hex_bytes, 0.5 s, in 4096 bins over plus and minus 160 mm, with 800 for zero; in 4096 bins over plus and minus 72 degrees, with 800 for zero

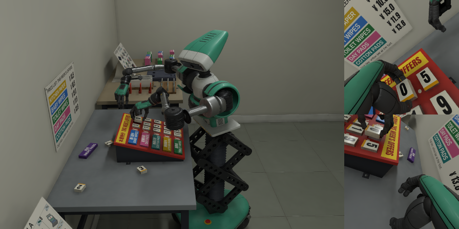R -331 840 2059, -1 100 0, -33 0 -94, 56, tips 15 11 125, 24 82 125, 6 82 125, -10 40 66, -21 39 60. L -217 837 1839, -25 97 0, 97 25 -1, 41, tips 15 -17 124, 24 -74 125, 6 -74 126, -10 -43 56, -22 -42 51. Base. Camera 967, -1 41 91, 100 2 0

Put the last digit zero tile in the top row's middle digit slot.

8008008008008008006A68008008008008008008008008008008008008008008007C17C088B807815818BA77FF8208008037F38018037F07FC800800800800800800800800800
